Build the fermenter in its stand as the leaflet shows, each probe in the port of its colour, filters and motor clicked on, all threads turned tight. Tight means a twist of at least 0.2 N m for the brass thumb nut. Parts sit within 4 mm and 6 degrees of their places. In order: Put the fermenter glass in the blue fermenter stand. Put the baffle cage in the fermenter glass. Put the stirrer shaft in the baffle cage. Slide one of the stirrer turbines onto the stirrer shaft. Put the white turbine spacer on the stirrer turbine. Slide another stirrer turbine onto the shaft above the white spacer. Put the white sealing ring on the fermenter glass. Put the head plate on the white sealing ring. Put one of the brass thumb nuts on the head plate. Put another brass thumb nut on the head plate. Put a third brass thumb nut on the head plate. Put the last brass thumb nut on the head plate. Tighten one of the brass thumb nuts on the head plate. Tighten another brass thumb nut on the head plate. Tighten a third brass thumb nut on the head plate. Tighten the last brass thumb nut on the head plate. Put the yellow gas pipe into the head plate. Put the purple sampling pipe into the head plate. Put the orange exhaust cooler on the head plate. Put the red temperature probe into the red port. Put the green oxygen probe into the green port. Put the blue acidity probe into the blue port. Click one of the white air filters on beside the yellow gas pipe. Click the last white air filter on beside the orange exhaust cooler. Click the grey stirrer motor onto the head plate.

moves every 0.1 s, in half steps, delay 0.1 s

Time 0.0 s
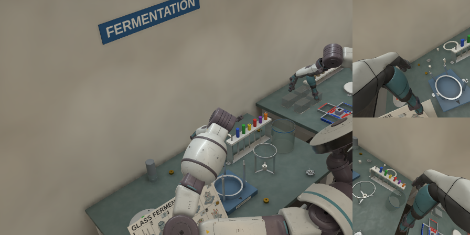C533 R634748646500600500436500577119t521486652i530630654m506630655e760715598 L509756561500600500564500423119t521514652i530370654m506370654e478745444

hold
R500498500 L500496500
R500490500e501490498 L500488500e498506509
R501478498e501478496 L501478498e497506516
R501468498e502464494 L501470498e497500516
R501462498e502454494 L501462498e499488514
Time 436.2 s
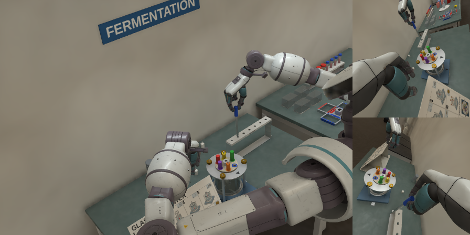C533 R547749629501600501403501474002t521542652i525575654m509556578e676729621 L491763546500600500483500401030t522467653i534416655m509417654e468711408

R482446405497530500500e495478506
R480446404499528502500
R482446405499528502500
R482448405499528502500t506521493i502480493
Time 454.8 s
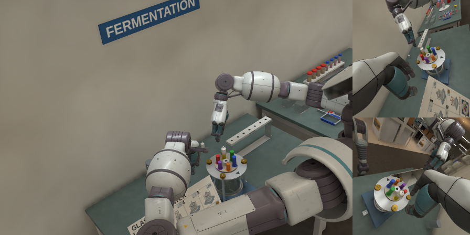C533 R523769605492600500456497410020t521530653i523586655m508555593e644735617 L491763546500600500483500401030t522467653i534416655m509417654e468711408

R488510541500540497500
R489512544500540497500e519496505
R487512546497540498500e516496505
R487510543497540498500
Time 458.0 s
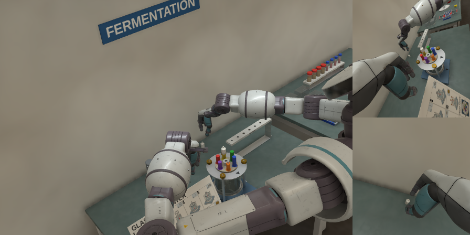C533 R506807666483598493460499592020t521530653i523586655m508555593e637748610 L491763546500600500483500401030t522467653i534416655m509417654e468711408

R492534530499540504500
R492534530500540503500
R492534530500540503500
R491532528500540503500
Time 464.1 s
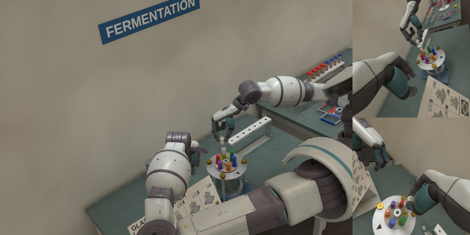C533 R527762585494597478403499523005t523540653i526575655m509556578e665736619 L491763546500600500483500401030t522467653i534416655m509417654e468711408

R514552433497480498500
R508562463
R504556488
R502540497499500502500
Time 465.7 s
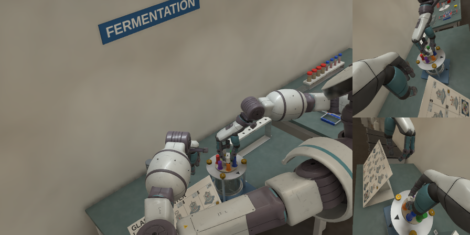C533 R530779573497598479401500511005t523540653i526575655m509556578e666745615 L491764546500600500483500401030t522467653i534416655m509417654e468711408

R500510500e502498501
R500510500
R500508500
R500500500
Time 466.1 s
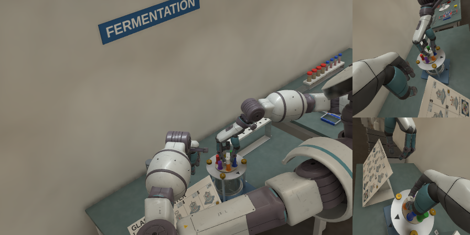C533 R530780573497598479401499511005t523540653i526575655m509556578e667745616 L491763546500600500483500401030t522467653i534416655m509417654e468711408

hold
hold
hold
hold
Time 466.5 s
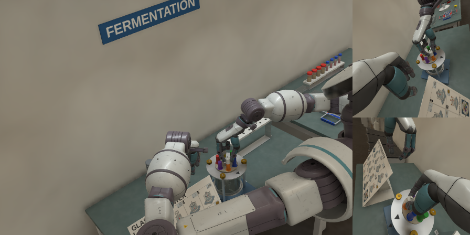C533 R530780573497598479401500511005t523540653i526575655m509556578e666745616 L491764546500600500483500401030t522467653i534416655m509417654e468711408

hold
hold
R500504500t508541481i506460479
R500510500t508543479i506458477
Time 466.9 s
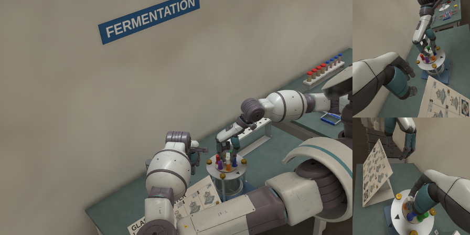C533 R530780573497598479401500511004t524540653i526574655m509556578e666745616 L491763546500600500483500401030t522467653i534416655m509417654e468711408

R502516501t508545478i507457477
R502520501
R500526503
R499528502t503544479
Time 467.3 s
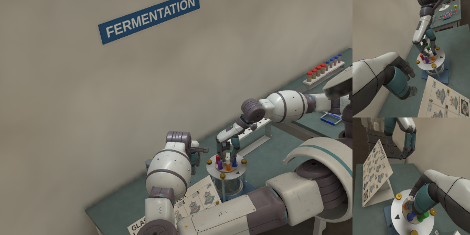C533 R530780573496598479401499511004t525541653i524575655m509556578e667745615 L492763545500600500483500401030t522467653i534416655m509417654e468711408

R500528500
hold
R500528503
hold
R498502503500500500500
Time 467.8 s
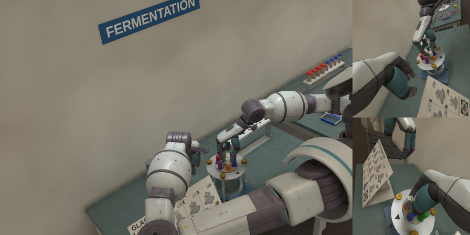C533 R530780573496598478401499511004t524541653i524575655m509556578e667745615 L492764545500600500483500401030t522467653i534416655m509417654e468711408

hold
R499504502t503542481i508458478
Rt501521493i503478492
R503504500t501500500i500499500
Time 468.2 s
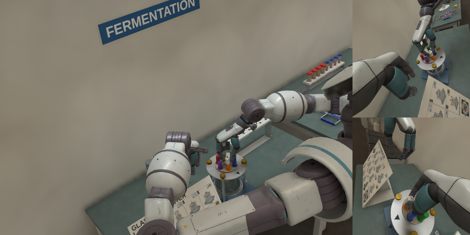C533 R530780573496598478401499511004t523541653i524575655m509556578e667745615 L491764546500600500483500401030t522467653i534416655m509417654e468711408

Rt501500500i501500500
Rt501500500i501501500
Rt500500499
Rt500499499i499501499
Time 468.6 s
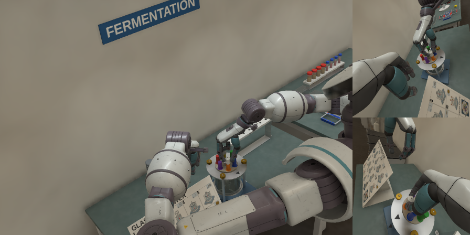C533 R530780573496598478401499511008t524538653i524577655m509556578e667745615 L491763546500600500483500401030t522467653i534416655m509417654e468711408

Rt500495499i499505499m500500502
Rt499493500i498508499m500499507
R500500500t498494501i499506500
Rt498498501i499502501m500500507
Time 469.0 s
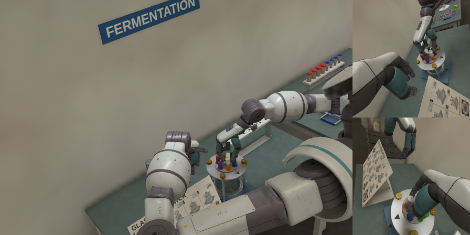C533 R530780573496598479401499511016t523533652i523583654m509555583e667745615 L491763546500600500483500401030t522467653i534416655m509417654e468711408

Rm500501505
Rm500501504
Rm500500503
Rm500500503
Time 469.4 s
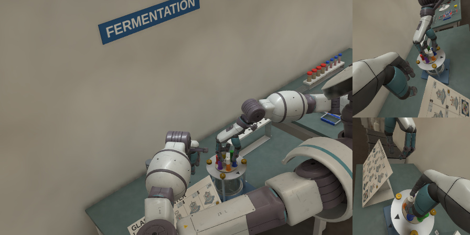C533 R530780573496598479401499511017t522532653i523584655m509555590e667745615 L491763546500600500483500401030t522467653i534416655m509417654e468711408

hold
R500490500m500500502 L495504506500496500500t500504500i500496500m500496500
R500470500 L487510517500488500500t500508500i500493500m500493500
R506448505502500501500m500499502 L474518533500478500500t500510500i500490500m500490500
R516434512503500500500 L463524548500470500500t500511500i500489500m500489500
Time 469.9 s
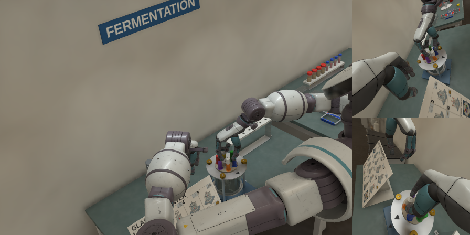C533 R530776573496598479401499511017t522532653i523584655m509555592e667743616 L490764548500600500489500401041t521473653i534411655m509411654e467712410

R538444529506500499500 L456528557500464500500t500510500i500490500m500490500
R562468550507498498500e564460512 L452530559500460500500
R580488564510498497500e588462507 L451530561500460503500
R586490569511498499500 L452528562500460503500
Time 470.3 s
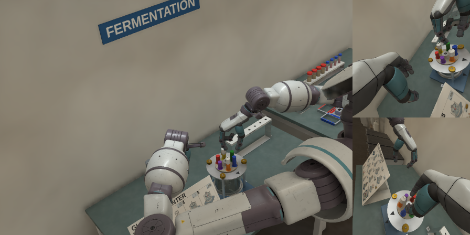C533 R539767581497599483401499511017t522532653i523584655m509554593e679735618 L480771559501600499514499401063t521484653i534400655m509400654e466717421

R584490568512498497500 L452528562500460503500
R584494568511498496500 L454530560502460501500e498522564
R583492566511498496500 L451532561502460501500e500520566
R580492567512496497500 L451530561500460503500
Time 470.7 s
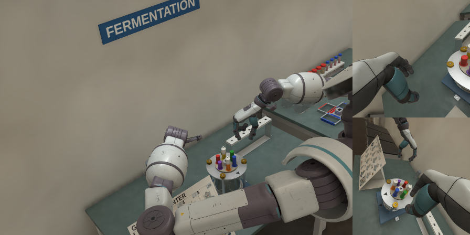C533 R557765595498600492400499509017t522532653i523584655m509554593e698729617 L471776571501600499541499409064t521484653i534400655m509400654e465722434

R573494559510496497500 L452532562500460503500
R564496552508498499500 L452530562500458503500
R548496539507500498500 L451530561500458503500
R532496527 L451530561500460503500e512520580
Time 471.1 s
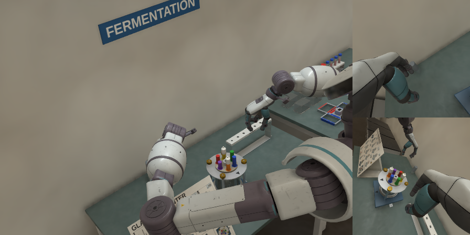C533 R571764607499600499400499508017t522532653i523584655m509554593e712723613 L461782584501600499565499424064t521484653i534400655m509400654e467727450

R517498513501500498500 L451532561500460503500e515518582
R506500505 L451532561500460503500e520518586
L452530562500460503500e524518590
L452530562500460503500e528514592
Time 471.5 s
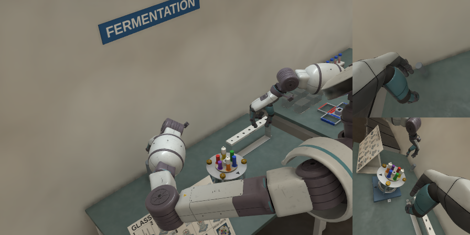C533 R574763610500600500400500508017t522532653i523584655m509554593e714722612 L451789596501600499584499445064t521484653i534400655m509400654e471731467

L452530562500460503500
L452530562500460503500
L452528562500460503500
L452530562500460503500
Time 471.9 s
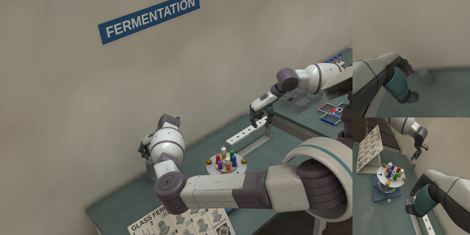C533 R574763610500600500400500508017t522532653i523584655m509554593e714722613 L441795609501600500595499470064t521484653i534400655m509400654e478734487

L457530555500464503500
L465530546500468503500
L477528530500478503500
L488526516e526498538
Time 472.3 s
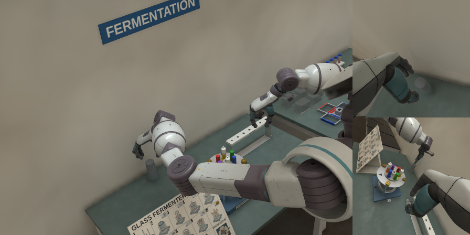C533 R574764610500600500400500508017t522532653i523584655m509554593e714723613 L433801619501600500600499494064t521484653i534400655m509400654e489734506

L494520505e510500513
L497510500
hold
hold
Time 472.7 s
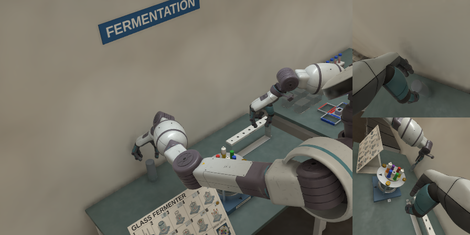C533 R574764610500600500400500508017t522532653i523584655m509554593e714723613 L432804620500600500600500496064t521484653i534400655m509400654e491734508

hold
hold
L500520500500490500500
L500540503500482500500
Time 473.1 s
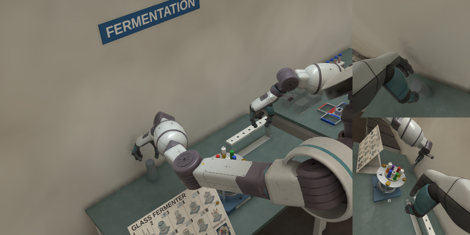C533 R574763610500600500400500508017t522532653i523584655m509554593e714722613 L431805620500600500600500499064t521484653i534400655m509400654e491734509

L502554504500486500500
L502550504t500496500i500502500m500501500
L500542500499498502500t500493500i500505500m500505500
L500534497i500509500m500508500
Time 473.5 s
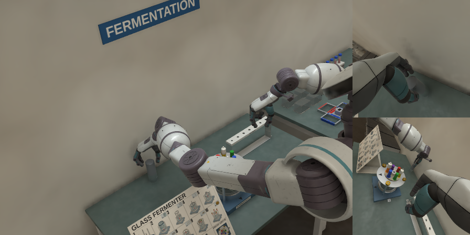C533 R574764610500600500400500508017t522532653i523584655m509554593e714723613 L432815621500600500600500505058t521481653i534402655m509401654e497738514

L500520500t500495500i500505500m500510500
L500508500t500496500i500505500m500505500
Li500504500m500504500
Lt500495500i500506500m500503500
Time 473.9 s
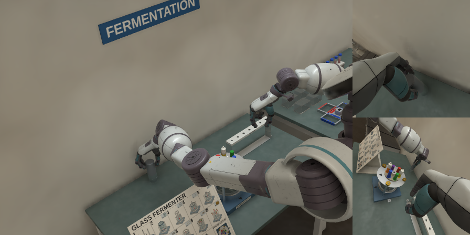C533 R574763610500600500400500508017t522532653i523584655m509554593e714722613 L432818621500600500600500505045t521476653i534409655m509410654e499739516

Lt500493500i500507500m500507500
Lt500501500i500501500m500509500
Lt500493498i499504499m500502499
Lt502477494i498511497m499507496
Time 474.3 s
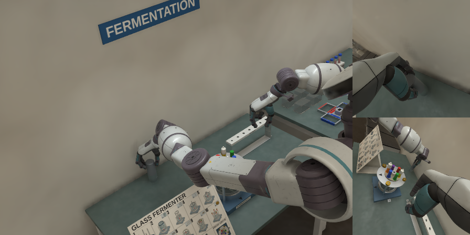C533 R574764610500600500400500508017t522532653i523584655m509554593e714722613 L431818621500600500600500505041t521475654i534413655m510415655e499739515

Lt503462489i498517496m499513495
Lt502470492i498514496m499511496
Lt503469492i498516496m499513496
Lt503469491
Lt504468491
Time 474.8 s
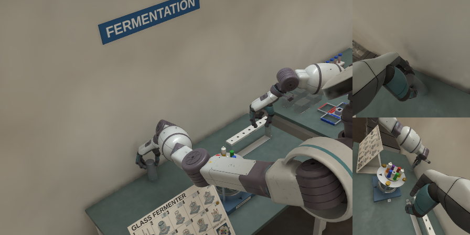C533 R574763610500600500400500508017t522532653i523584655m509554593e714723613 L432818621500600500600500505038t521472653i534413655m508414654e499739515

Lt504467490i498517496m500514495
L500496500t504466490
L504480498500502500500t504465489i498518495
L511458496500508500500t504463488i498519495m499516494
L525432491502520501500t504461486i497521494m499517493e442482438
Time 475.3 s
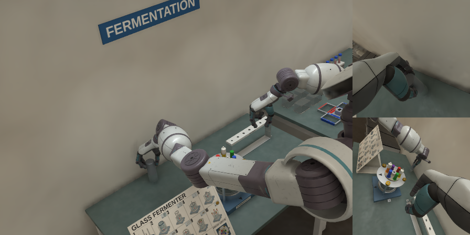C533 R574764610500600500400500508017t522532653i523584655m509554593e714723613 L433815620500600499600500503037t521472653i534413655m509414654e496738512

L542414482500530500500t504461487
L554408476501538498500
L560410475500540497500
L558414477500540497500e449474425
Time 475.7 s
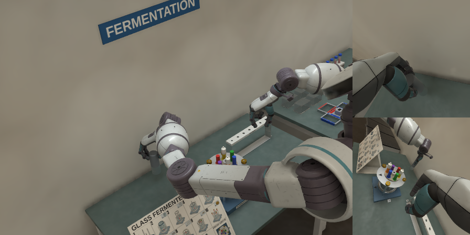C533 R574763610500600500400500508017t522532653i523584655m509554593e714722612 L442798616499600500598501479037t521471653i533413655m508414654e483735495

L559412480500540497500e456468433
L557410478498542499500e461466439
L558408477498542499500e467466444
L557410476500540497500e471466450
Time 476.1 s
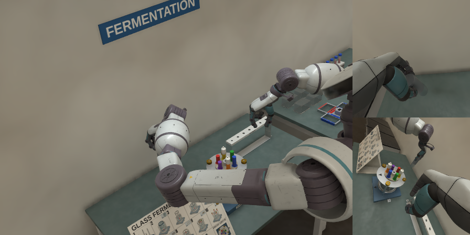C533 R574764610500600500400500508017t522532653i523584655m509554593e714723613 L454781612498600500588501452037t521471653i533413655m508414654e474728482

L558410477500540497500e475464453
L557410478500540497500e479464459
L559410480500542497500e481464463
L561414476500542497500e481466465
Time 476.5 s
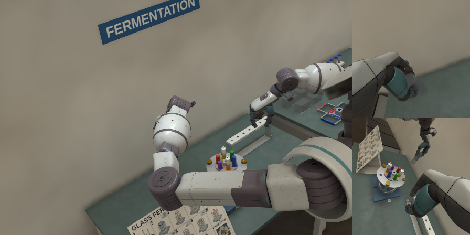C533 R574763610500600500400500508017t522532653i523584655m509554593e714722612 L465763607499600500571501430037t521471653i533413655m508414654e470721473

L567416476500542497500e484468468
L574422473498540499500e488472470
L579430470500540500500e490474474
L586446468498540499500e491482475
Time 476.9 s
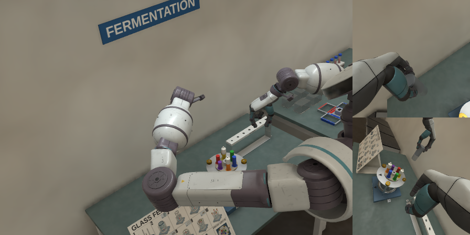C533 R574763610500600500400500508017t522532653i523584655m509554593e714722612 L480749602499600500548501413037t521471653i533413655m508414654e467716467

L590456466500540497500e493488477
L594466466500542497500e494492478
L596478463500542497500e496496482
L596488463498540499500e497500485
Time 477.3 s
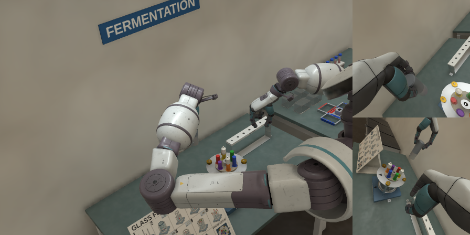C533 R574764610500600500400500508017t522532653i523584655m509554593e714723613 L499743594499600500522501402037t521471653i533413655m508414654e466714462

L599494463498540499500e499504489
L599498463500540497500e500506493
L595500465500540497500e501506496
L584500469498536499500e500506503
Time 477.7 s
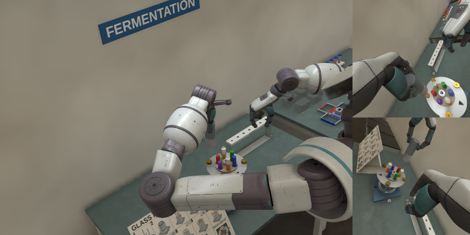C533 R574764610500600500400500508017t522532653i523584655m509554593e714722612 L518742587499600501494501400037t521471653i533413655m508414654e466715460

L571502474498530499500e501506506
L548508484500518497500e500508503
L526514492500510497500e501510498
Lt503461487i498521494e501508498
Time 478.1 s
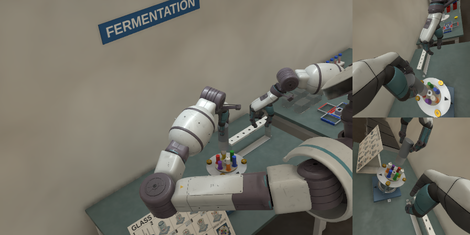C533 R574764610500600500400500508017t522532653i523584655m509554593e714723613 L529745583500600500480500402037t521471653i533413655m508414654e466717461

L503500500
hold
hold
hold
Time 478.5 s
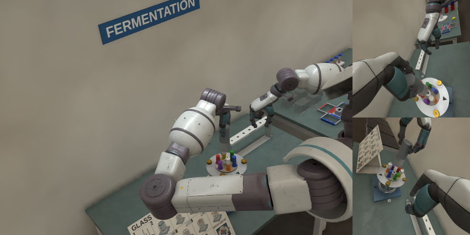C533 R574764610500600500400500508017t522532653i523584655m509554593e714722613 L529745583500600500479500402037t521471653i534413655m508414654e466717461

hold
L502508501501500498500
L503520502
L502536501500500497500
L500544503
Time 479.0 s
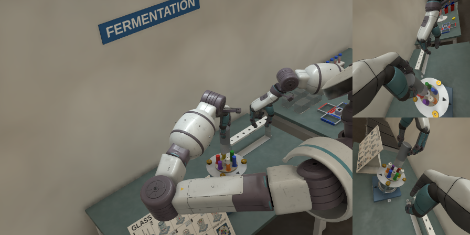C533 R574764610500600500400500508017t522532653i523584655m509554593e714722612 L529750583501600500479501402037t521471653i534413655m508414654e467720460

L499550502
L500550500
L500540497
L501530498e500508493
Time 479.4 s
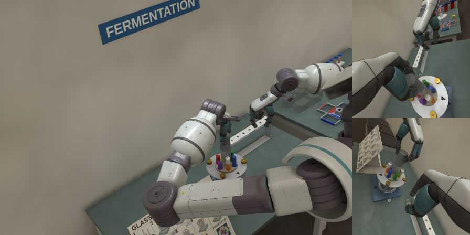C533 R574764610500600500400500508017t522532653i523584655m509554593e714722612 L529760583502600500479500402037t521471653i534413655m508414654e467725459

L500512500
hold
hold
hold
L501500498
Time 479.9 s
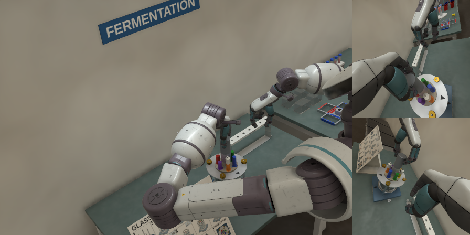C533 R574764610500600500400500508017t522532653i523584655m509554593e714722612 L529762583502600500479501402037t521471653i534413655m508414654e467725458

L501504498
L501506498
L500506497
L501508498
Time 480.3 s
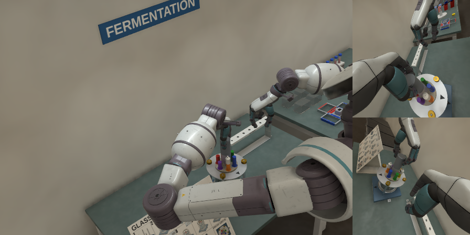C533 R574764610500600500400500508017t522532653i523584655m509554593e714722612 L529764583502600500479501402037t521471653i534413655m508414654e467726458

L501508498
L500508500
L500508500
L500508500
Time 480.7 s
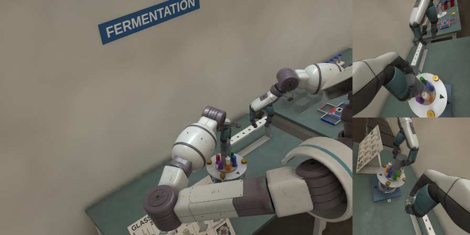C533 R574764610500600500400500508017t522532653i523584655m509554593e714722612 L529766583502600500479500402037t521471653i534413655m508414654e468727457

L500508500
L500506500
L500508500
L500504500
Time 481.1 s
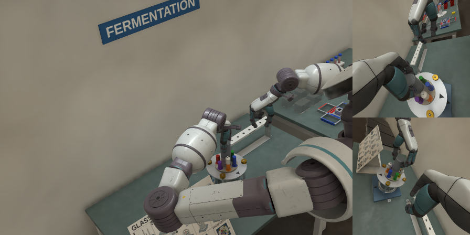C533 R574764610500600500400500508017t522532653i523584655m509554593e714722613 L529769583502600500479501402037t521471653i534413655m508414654e468729457

hold
L501496498
L500496500
hold
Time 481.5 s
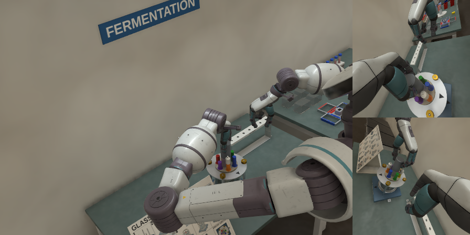C533 R574764610500600500400500508017t522532653i523584655m509554593e714723612 L529769583502600500479500402037t521471653i534413655m508414654e468729457

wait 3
L501500498t504457484i497524492m500519492
L501506498t504456483m500520492
L500512500
L500516500t505455483
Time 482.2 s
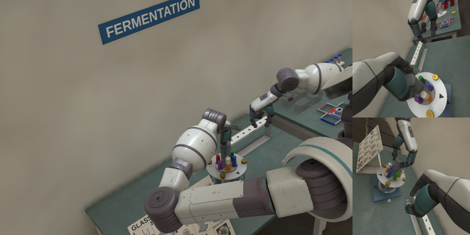C533 R574763610500600500400500508017t522532653i523584655m509554593e714722612 L529769583502600500479501402037t521471653i534413654m509414654e468729457

L500522500
L500528500
L500530500
hold
